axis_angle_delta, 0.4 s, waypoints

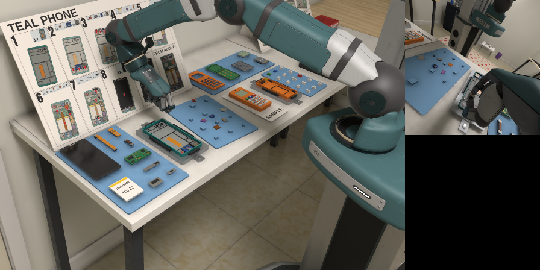R 318 -463 861, -17 -9 -98, -29 96 -4, 6, tips 17 31 107, 18 60 108, 6 44 64. Base. Camera 746 467 1507, -43 -70 -58, -87 48 7

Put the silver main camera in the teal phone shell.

position: 0.0 0.2 -3.2; rotation: 0.65 -0.31 0.70 4.8; gripper: 0.0; thumb: -0.1 0.2 -0.2; index: 0.1 -0.5 -0.2; middle: 0.0 0.0 0.0
